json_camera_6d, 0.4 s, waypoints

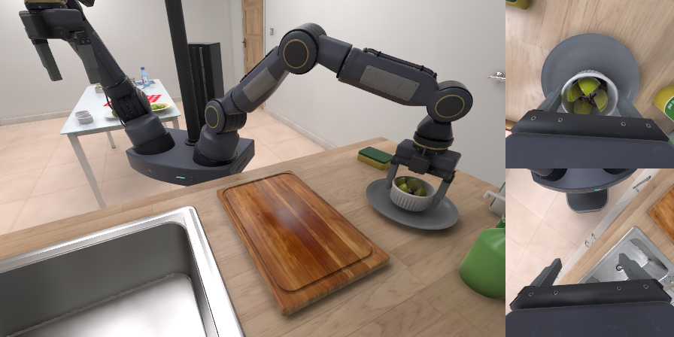R -391 -202 528, 2 85 52, 94 16 -31, 110. L 387 59 590, 3 85 52, 68 37 -64, 91. Camera 1318, -2 -85 -52
{"right": {"position": [-0.391, -0.202, 0.528], "rotation": [0.349, -0.495, 0.795, 0.937, 0.163, -0.310], "gripper": 0.110}, "left": {"position": [0.387, 0.059, 0.590], "rotation": [0.733, -0.370, 0.571, 0.680, 0.366, -0.636], "gripper": 0.091}}

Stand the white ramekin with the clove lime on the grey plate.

{"right": {"position": [-0.391, -0.202, 0.528], "rotation": [0.349, -0.494, 0.796, 0.937, 0.163, -0.310], "gripper": 0.110}, "left": {"position": [0.387, 0.067, 0.595], "rotation": [0.733, -0.369, 0.571, 0.680, 0.366, -0.635], "gripper": 0.081}}
